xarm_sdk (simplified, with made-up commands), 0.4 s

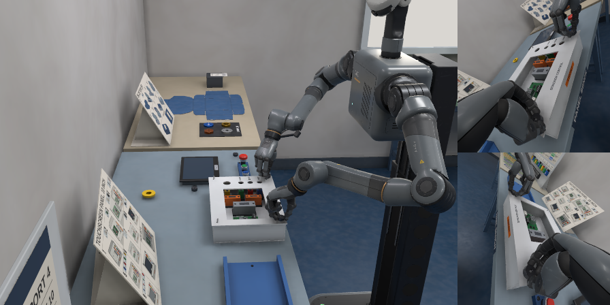R 413 -159 92, 1 0 -100, 62 79 1, 10, tips 12 33 122, 25 63 125, 6 55 122, -14 43 56. L 411 155 93, -1 0 -100, -79 61 1, 13, tips 22 -31 123, 25 -62 125, 6 -60 124, -14 -43 56. Base. Camera 685 1497 928, -7 -91 -41, -100 7 1
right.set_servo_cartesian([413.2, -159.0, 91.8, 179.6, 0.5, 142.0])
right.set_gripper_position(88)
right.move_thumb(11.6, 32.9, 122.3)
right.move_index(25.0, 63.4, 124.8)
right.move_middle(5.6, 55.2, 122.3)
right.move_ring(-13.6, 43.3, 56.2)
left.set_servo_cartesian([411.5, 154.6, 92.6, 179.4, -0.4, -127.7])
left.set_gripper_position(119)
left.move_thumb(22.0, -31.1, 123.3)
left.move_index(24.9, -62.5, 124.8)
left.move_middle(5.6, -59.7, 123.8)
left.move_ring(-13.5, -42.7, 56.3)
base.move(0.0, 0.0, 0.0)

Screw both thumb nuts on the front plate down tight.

right.set_servo_cartesian([412.9, -157.6, 93.0, 179.9, 0.6, 151.7])
right.set_gripper_position(118)
right.move_thumb(11.4, 30.6, 122.7)
right.move_index(25.0, 65.9, 125.1)
right.move_middle(5.6, 57.3, 122.6)
right.move_ring(-13.6, 42.3, 56.2)
left.set_servo_cartesian([411.1, 153.6, 93.9, 179.6, -0.4, -118.3])
left.set_gripper_position(152)
left.move_thumb(21.8, -28.8, 123.5)
left.move_index(24.9, -64.9, 125.1)
left.move_middle(5.6, -62.2, 123.9)
left.move_ring(-13.4, -42.1, 56.8)
